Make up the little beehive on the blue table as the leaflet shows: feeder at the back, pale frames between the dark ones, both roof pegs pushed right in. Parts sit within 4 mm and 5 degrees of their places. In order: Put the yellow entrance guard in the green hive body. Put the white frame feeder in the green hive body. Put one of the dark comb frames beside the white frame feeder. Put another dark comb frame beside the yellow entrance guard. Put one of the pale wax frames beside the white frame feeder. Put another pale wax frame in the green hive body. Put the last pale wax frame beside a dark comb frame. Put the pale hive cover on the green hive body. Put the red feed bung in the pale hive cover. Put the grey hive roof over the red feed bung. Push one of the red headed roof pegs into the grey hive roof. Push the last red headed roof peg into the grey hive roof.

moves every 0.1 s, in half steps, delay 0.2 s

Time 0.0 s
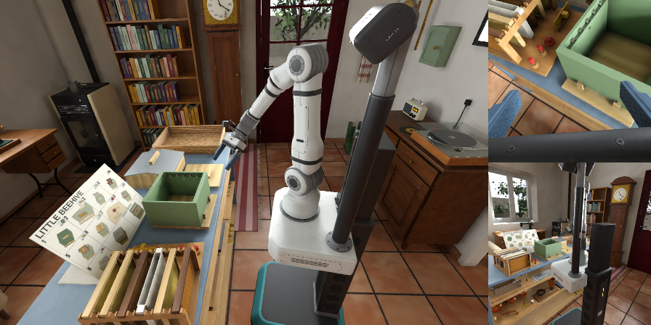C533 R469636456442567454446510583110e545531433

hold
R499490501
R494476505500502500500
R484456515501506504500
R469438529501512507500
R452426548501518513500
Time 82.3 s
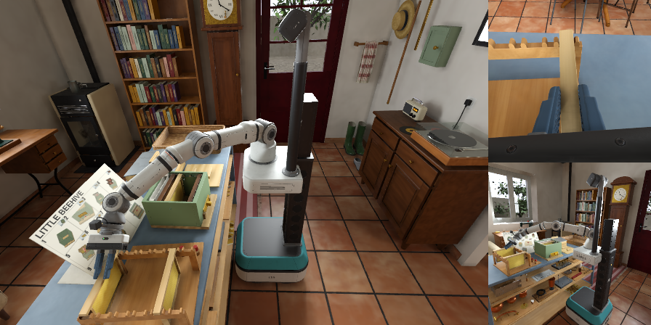C533 R382664349497558418400491497019e449610460

R501380501
R503386506
R504404513
R513426537
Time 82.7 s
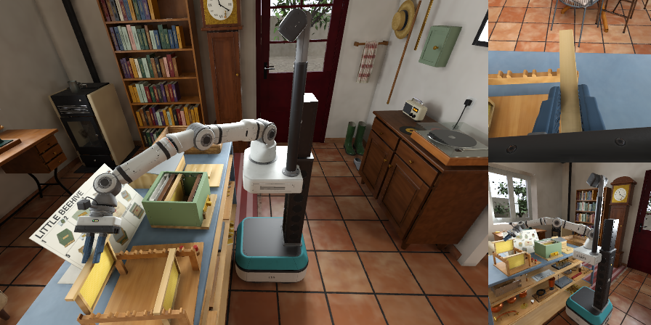C533 R383642349497558418400491497019e451601461

R524442566
R535454599500502497500
R542464620502504496500
R546474633502504496500
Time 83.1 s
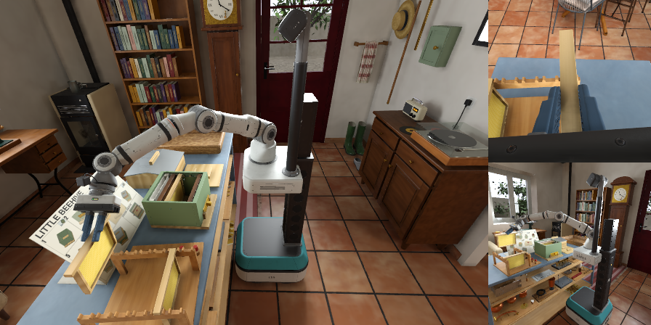C533 R387629361497557418400492498019e456579470

R550478637502504496500
R550484637
R548490636502502496500
R548494636502502496500
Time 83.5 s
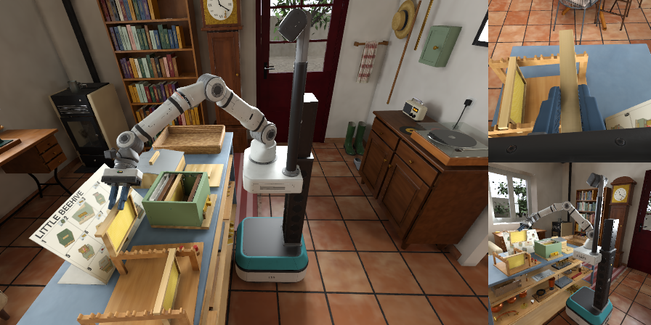C533 R396625388496557418400494501019e467556487

R547496637502504496500
R547498637
R547502637500502497500
R547508637500502494500
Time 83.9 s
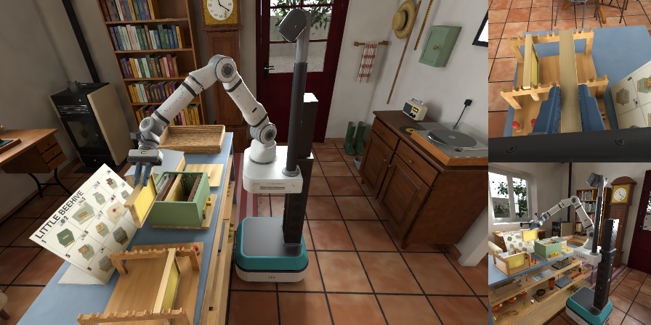C533 R406624415495558418400496504019e478543503

R547512637500504494500
R546518630
R542524620501502499500
R530528593
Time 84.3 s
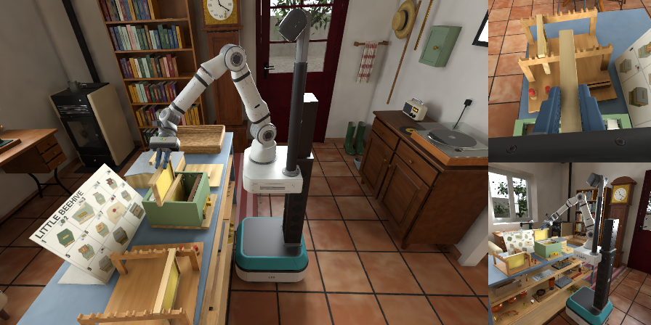C533 R416626442494557418400499506019e489537516

R521528563500500497500
R510520531
R502510511501500499500
hold
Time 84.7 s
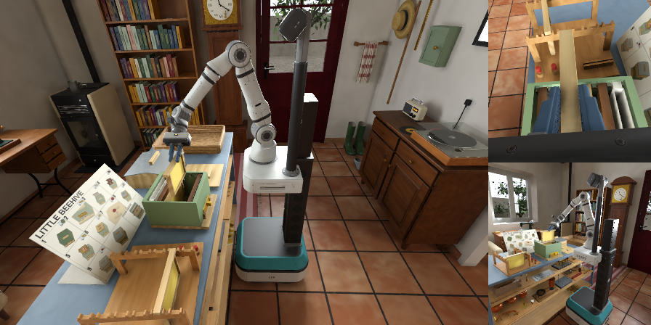C533 R421631456494557418400500507019e491535520

hold
hold
R499516501
R499534501
R497562500
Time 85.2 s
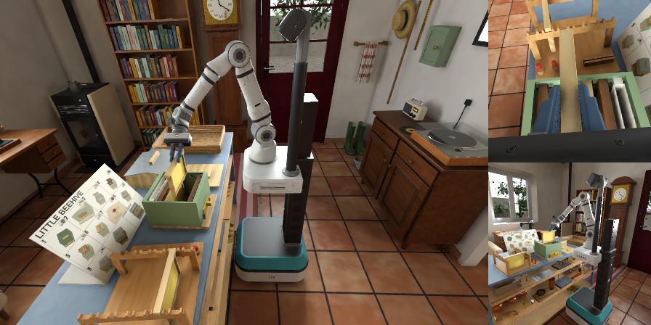C533 R420632457494558419400500507019e491536520

R499578499
R500590500500502500500
R500586500
R500570500
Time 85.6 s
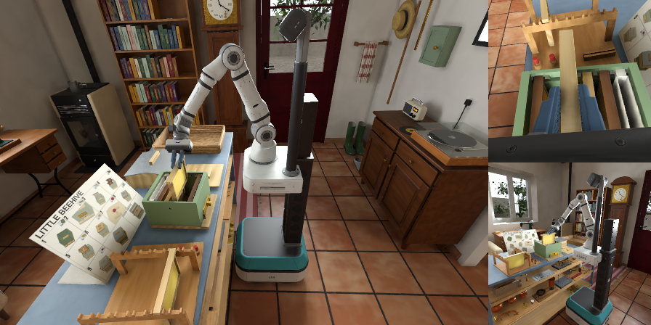C533 R420644457495558419400500507019e480540518

R501550501
R501526501
R501510501
hold
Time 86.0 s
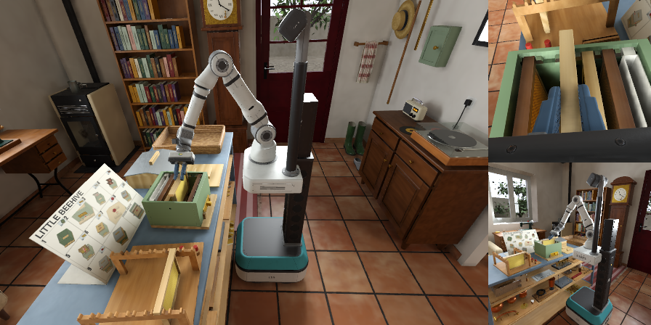C533 R420657457494558419400500507019e471544516

hold
hold
R499510501504500502500
R500520503508498500500
R501524501
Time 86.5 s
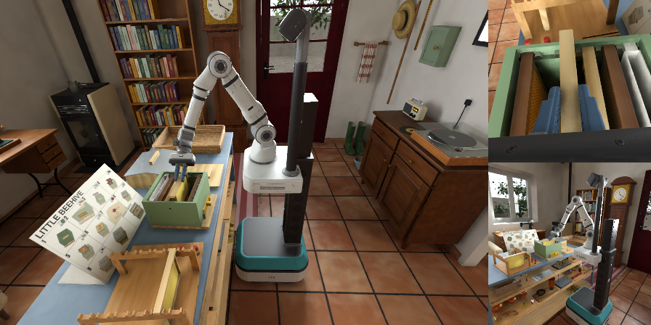C533 R420658457494558419400500507019e471545515

R500518500
R501512499
hold
R500502497
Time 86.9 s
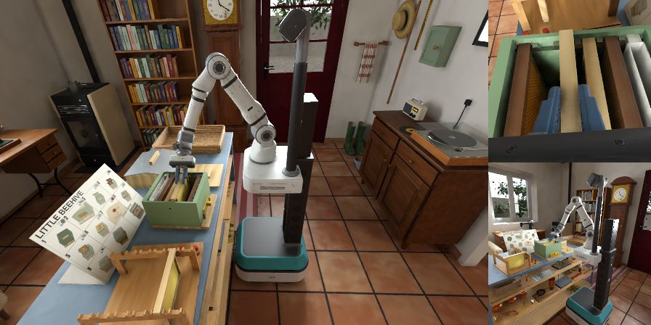C533 R420662457495561421400500507019e469546514

R500502497
R499508499497500500500
R500512500494502500500
R500516500
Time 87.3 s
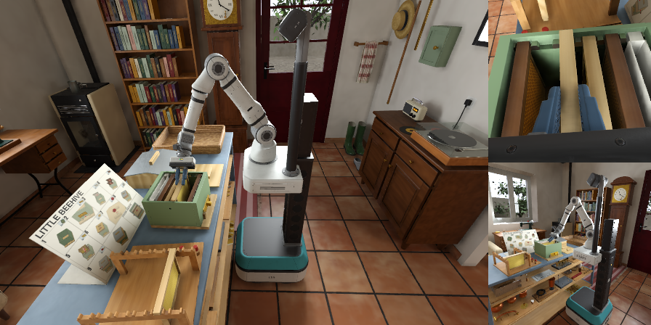C533 R420663457495561421400499507019e468547514

R500516500497500500500
R500516500
R500516500
hold
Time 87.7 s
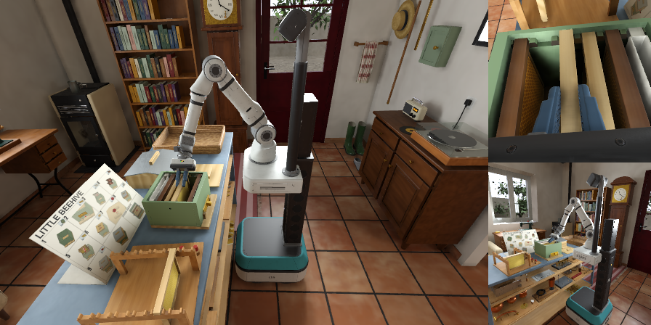C533 R420666457494559419400500507019e464549514

R500504500
hold
hold
R500500500500500500500
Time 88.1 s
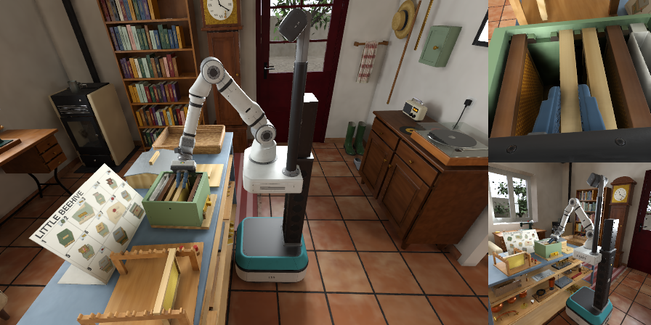C533 R420667457494558419400500507019e463550514

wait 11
R500500500500500500510
R500500500500500500505
hold
hold
hold
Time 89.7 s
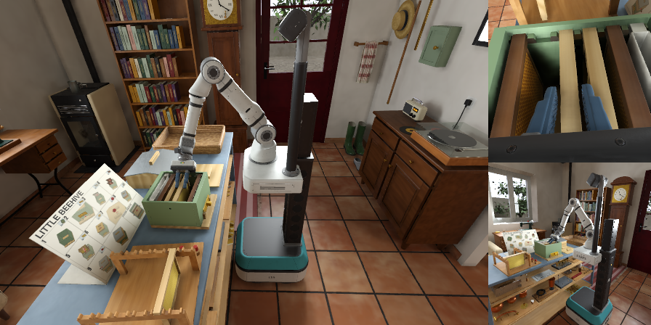C533 R420667457494558419400500507024e463550514

hold
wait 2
R500482500
R501462499500500500518
R503444489
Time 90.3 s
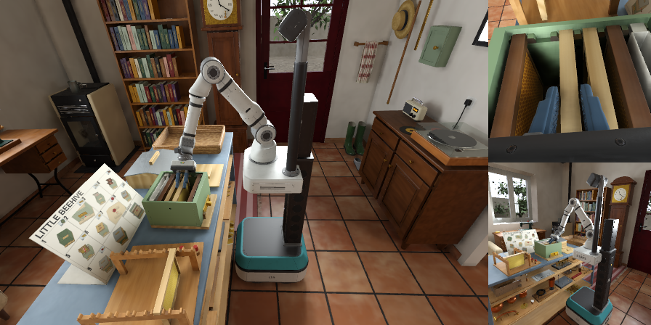C533 R420667457494558419400500507024e464549514

R505440470
R508444435500498500500
R513452400500496500500
R516464375500496500500
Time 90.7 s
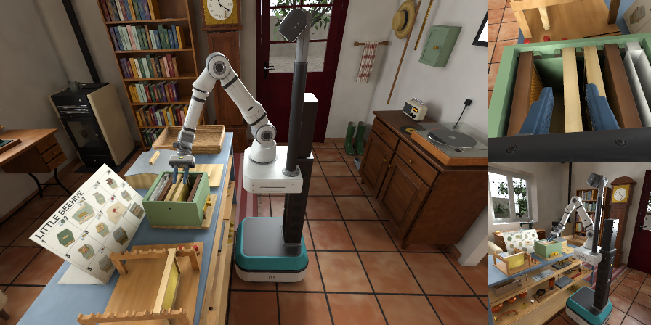C533 R421655451494558419400499507042e473544513

R515472365500496500500
R517480363500496500500
R515486362500496500500
R517492360500496500500
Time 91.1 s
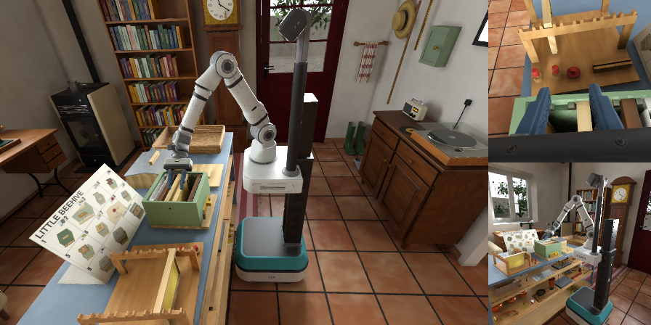C533 R424649425497559419400499504042e478544502

R517494360500496500500
R517498360499496499500
R515500362497496500500
R515506362499496501500
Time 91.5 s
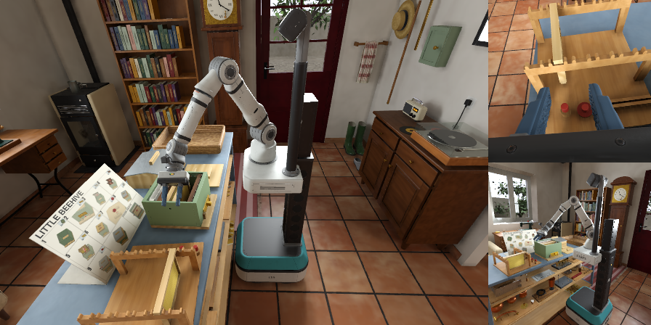C533 R427648401499559419400500501042e477549489

R515510362500496500500
R517518363500496500500
R515526367
R513536383499498501500
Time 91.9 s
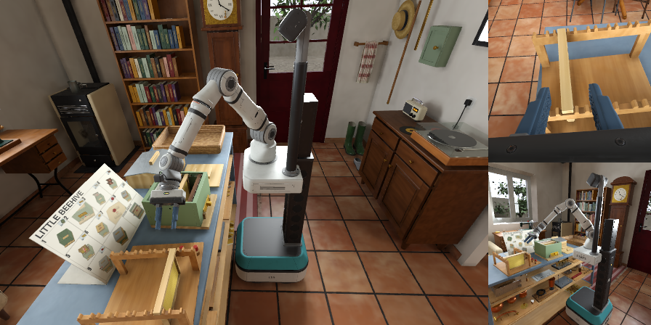C533 R430649373501559419400500498042e476559474

R510544403
R506548442500498500500
R501546475
R497530497
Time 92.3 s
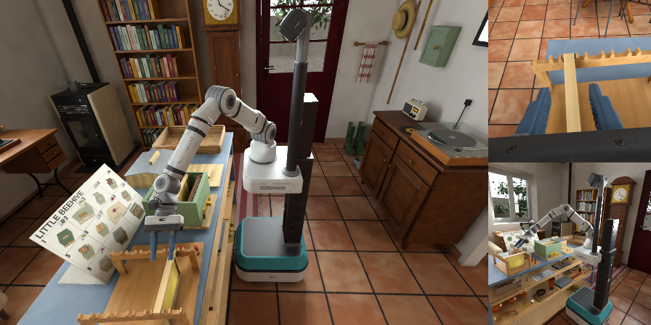C533 R433658350503559419400500496042e475571461

hold
hold
hold
R499512501499500501500
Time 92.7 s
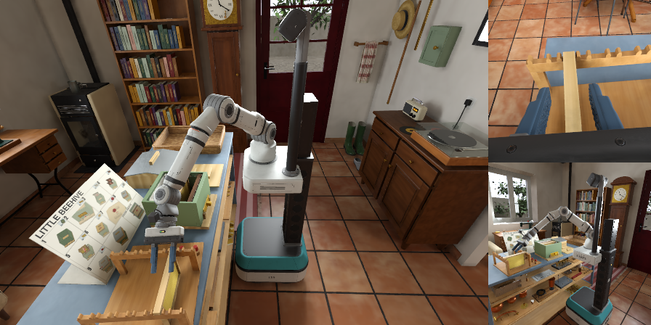C533 R432661349503559419400500496042e474574460

R499524501
R499536501
R499534501
R500534500
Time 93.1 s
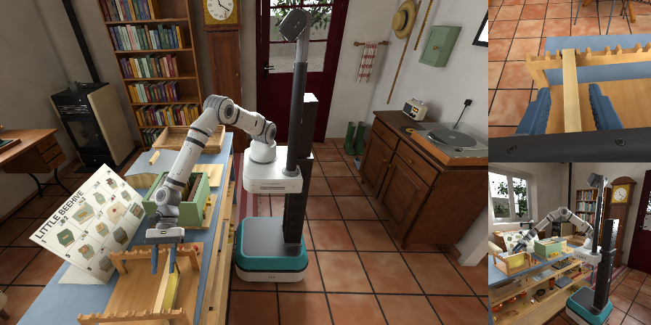C533 R432664350503558419400499496042e473576458

R501528501
R500518500
hold
R500500500
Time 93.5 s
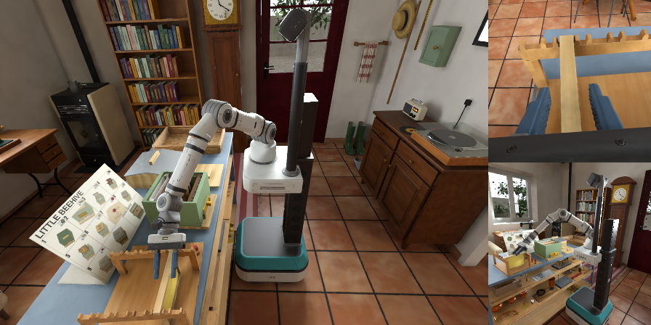C533 R432671350503558419400499496042e472579457

R500498500499500499460
R500500500499500499460
R500500500500502500460
R500500500500500500464
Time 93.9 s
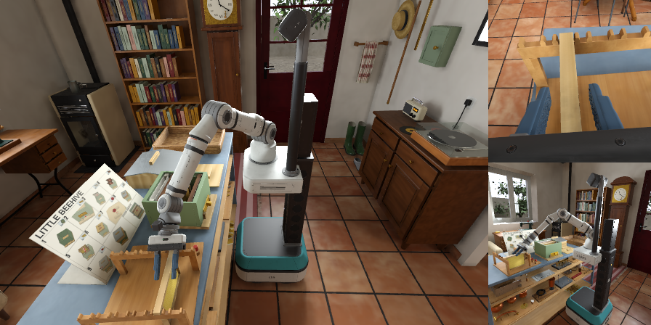C533 R432671350503558418400500496036e471579457

hold
R500500500500500500500
R500500500
hold
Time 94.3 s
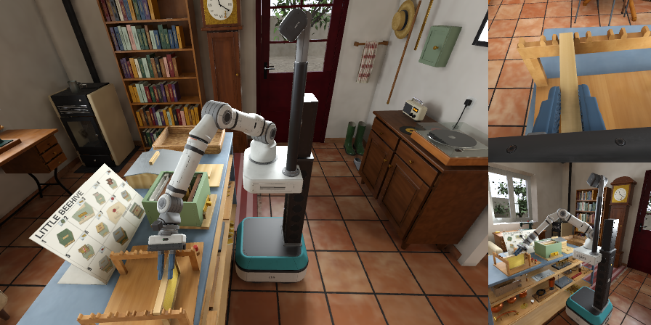C533 R432671350503558419400500496019e471579457

hold
R500484500
R500464500
R501436501
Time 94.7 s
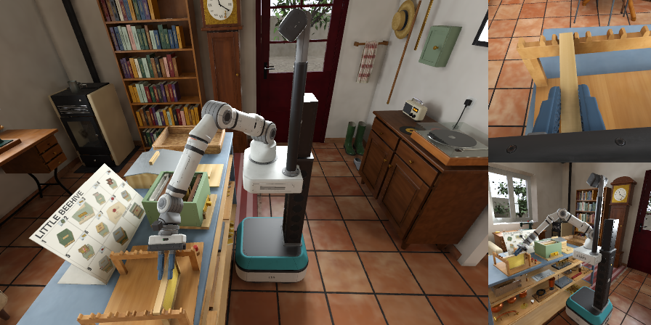C533 R432670350503558419400499496019e472578457

R501416501
R501396501
R500386500
R501388501
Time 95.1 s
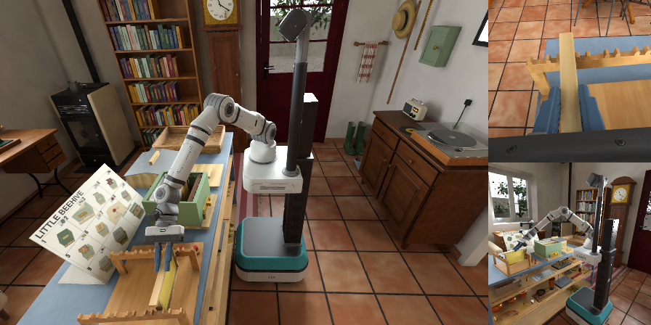C533 R432655350502558419400499497019e475570462

R501400507
R498416532
R497432566500502500500
R496448600
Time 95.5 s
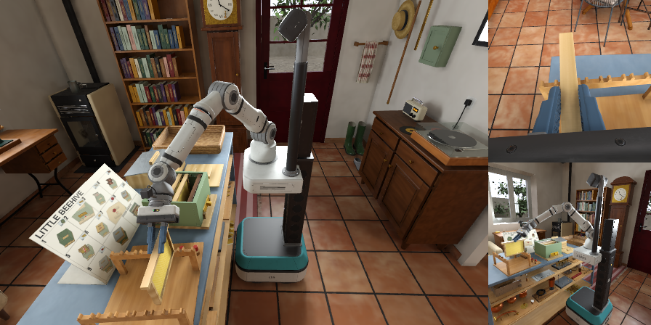C533 R432635352502558419400499497019e479561468

R496460622500504500500
R496472633
R495480637500504500500
R495486637500504500500
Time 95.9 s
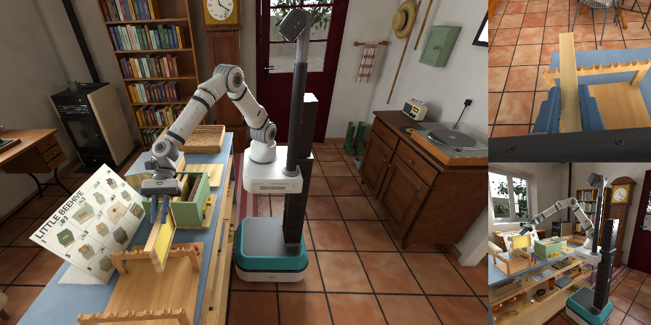C533 R431626374500558418400499499019e484548484

R495490637501504499500
R496494639501504499500
R496498639
R496502639500504500500
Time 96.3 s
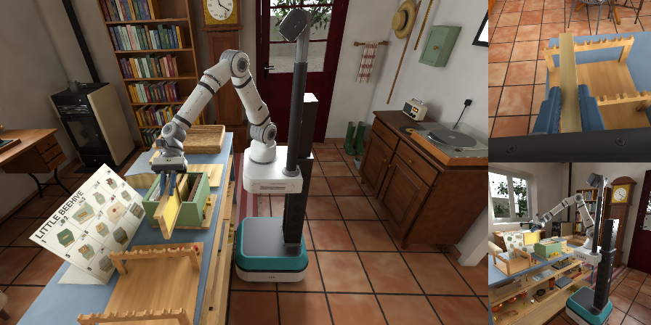C533 R430624402498558418400500502019e490539501

R496504639
R496508639500504500500
R495514637
R493520627501504499500
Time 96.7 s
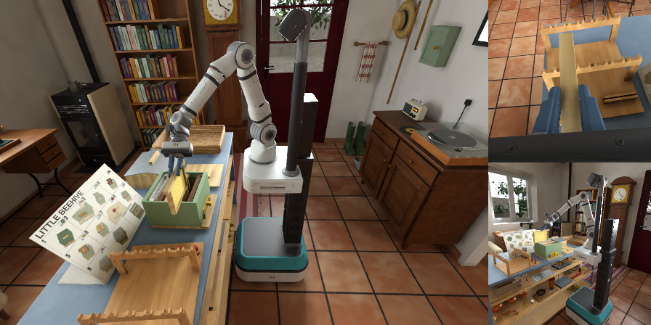C533 R430624429496557418400500505019e497535514

R494526613
R496528583
R497528555
R499518525
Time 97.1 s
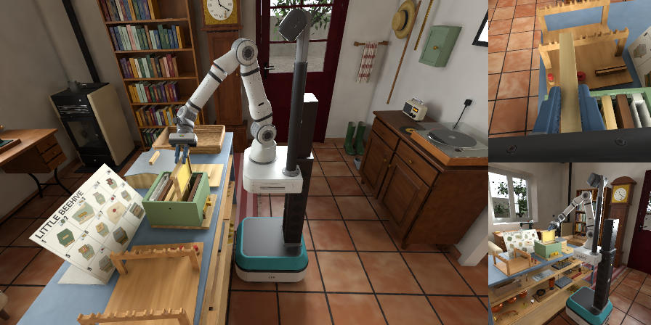C533 R429629452495557418400500507019e499533520

hold
R501500501
hold
R499500501
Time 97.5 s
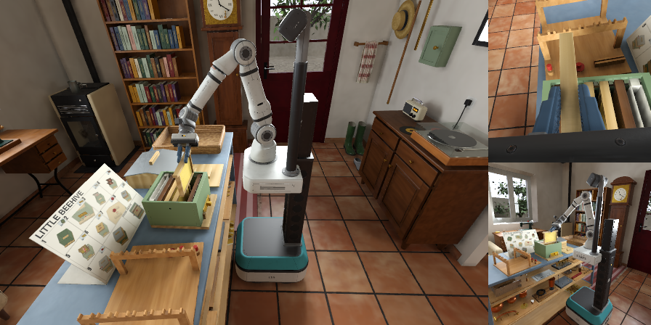C533 R429631455495558419400500506019e497534521

hold
R500502500
R499516499
R497534500
R497560500499502501500
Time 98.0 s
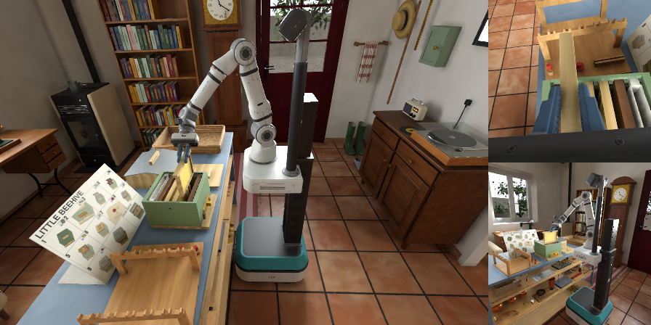C533 R429631455495558419400500506019e496534520

R497578500
R500588500
R499586501
R499572501
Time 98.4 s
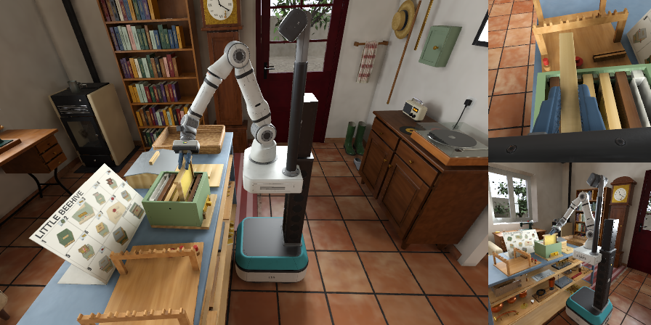C533 R429644455494557418400500507019e485538517

R500552500
R500526500
R501508501
hold
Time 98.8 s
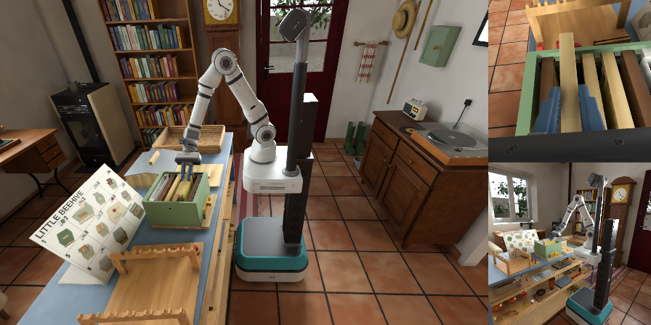C533 R428657455494557418400500507019e475543515

hold
hold
R503510500506502500500
R504520502510502499500
R504524502
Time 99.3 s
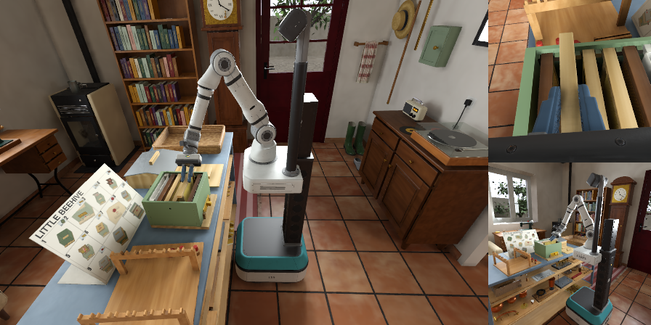C533 R428658455494558418400500507019e475542515

R501520501
R500512500
R500504497
R502502496
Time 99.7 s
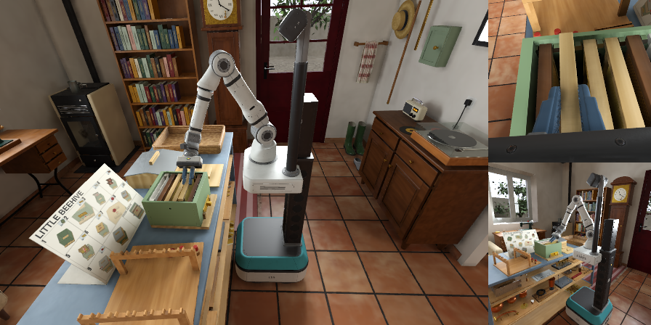C533 R429662455494561421400500508019e473544514

R500504497
R499506499499500501500
R500508500496500501500
R500514500
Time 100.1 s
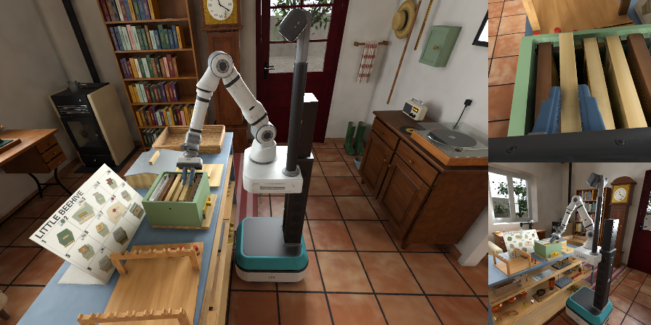C533 R429663455494561421400500508019e472544513

R500518500497500500500
R500518500
R500516500
R500510500
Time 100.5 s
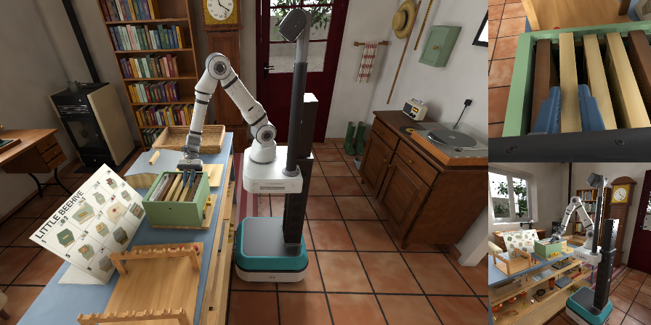C533 R429666455494559419400500508019e469547512

hold
hold
R500500500500500500500
hold
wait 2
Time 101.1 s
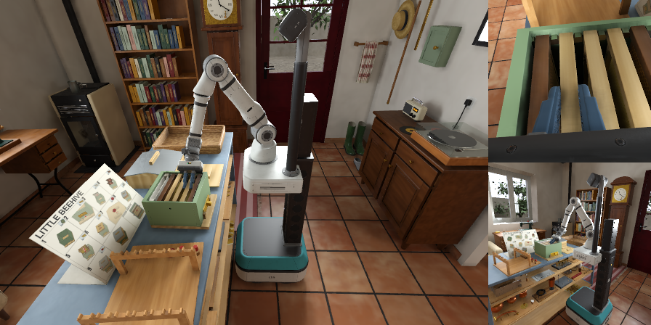C533 R429667455494558419400500507019e467547512

R500500500500500500510
R500500500500500500505
hold
hold
hold
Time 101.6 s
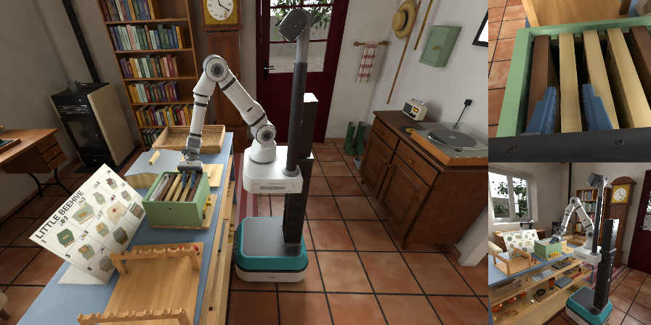C533 R429667455494558419400500507024e467547512

hold
R500484500
R501464501503500500521
R501438504
R500424514500500500500
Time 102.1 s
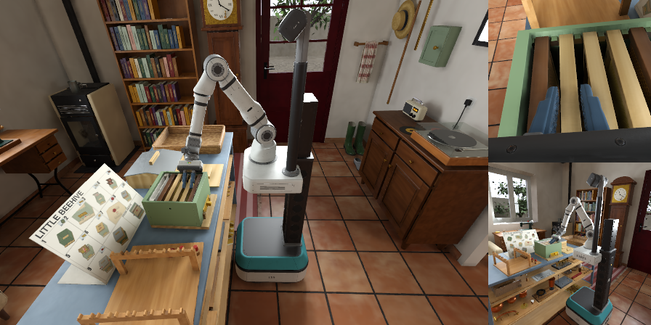C533 R429664455494559419400500508024e470546513

R493420542
R488428577500498500500
R481452608503498500500
R479480624503498500500
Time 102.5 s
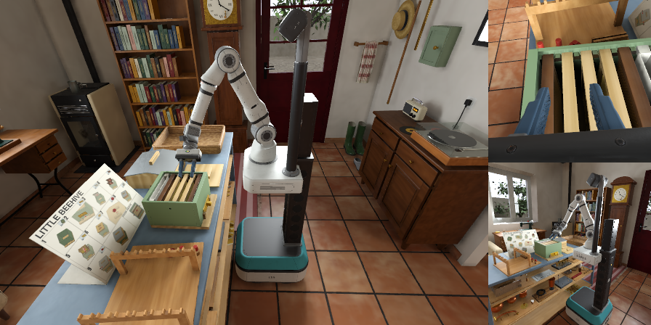C533 R428649463494559419400499507045e483538520

R478508631501498499500
R479526632501498499500
R478540631503498500500
R479552627503496500500
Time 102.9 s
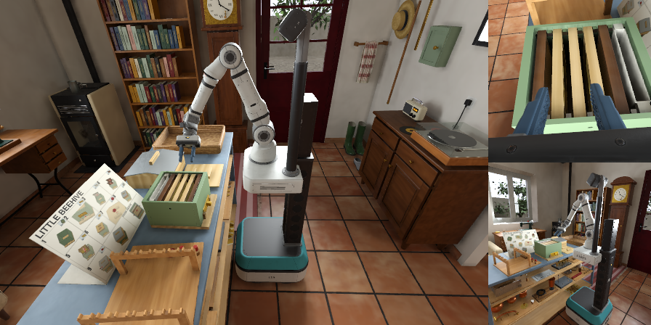C533 R424648488495560420400500506045e482539530

R479562621503496500500
R481574617
R483586607503500500500
R484596594503500500500
